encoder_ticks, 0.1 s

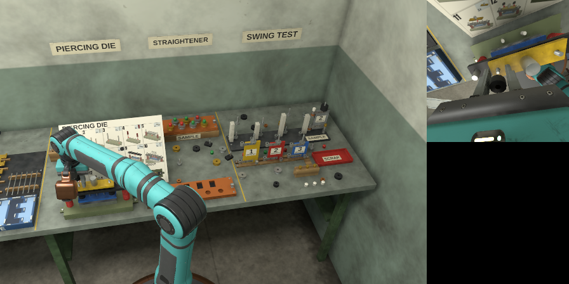R joints -44 -13 114 0 79 -135, 393 317 146, -1 0 -100, -2 -100 0, 32. Base. Camera -685 -33 1300, 74 -12 -67, -13 -99 3
1553,1903,3341,2051,2952,509,32,0,0,2048

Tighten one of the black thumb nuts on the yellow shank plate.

1554,1904,3342,2053,2949,853,13,0,0,2048
